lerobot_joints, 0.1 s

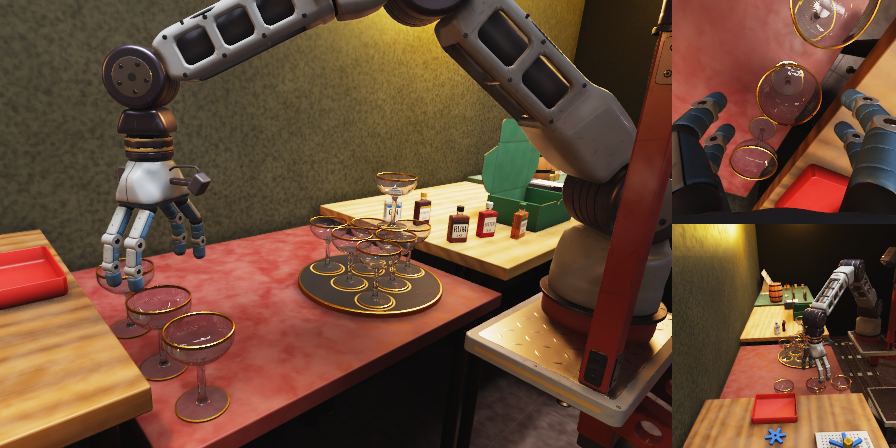R joints -54 45 72 0 63 -66, 702 546 170, -1 -1 -100, -49 87 -1, 111, tips 19 -63 147, 18 63 147, -18 63 147, -18 -63 147. Torso joints 348. Camera 100 741 412, 72 -63 -28, -65 -76 5
{"j1.pos": -53.8, "j2.pos": 45.1, "j3.pos": 72.4, "j4.pos": 0.0, "j5.pos": 63.4, "j6.pos": -65.6, "grip.pos": 88, "thumb_x.pos": 18.9, "thumb_y.pos": -63.4, "thumb_z.pos": 146.8, "index_x.pos": 18.4, "index_y.pos": 63.2, "index_z.pos": 147.0, "middle_x.pos": -18.4, "middle_y.pos": 63.0, "middle_z.pos": 146.8, "ring_x.pos": -18.4, "ring_y.pos": -63.2, "ring_z.pos": 147.1, "t1.pos": 347.9}

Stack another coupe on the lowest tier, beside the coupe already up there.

{"j1.pos": -54.1, "j2.pos": 46.3, "j3.pos": 72.4, "j4.pos": 0.2, "j5.pos": 61.9, "j6.pos": -65.4, "grip.pos": 88, "thumb_x.pos": 18.5, "thumb_y.pos": -63.8, "thumb_z.pos": 146.8, "index_x.pos": 18.4, "index_y.pos": 63.5, "index_z.pos": 146.9, "middle_x.pos": -18.4, "middle_y.pos": 63.5, "middle_z.pos": 146.7, "ring_x.pos": -18.4, "ring_y.pos": -63.9, "ring_z.pos": 147.0, "t1.pos": 348.0}
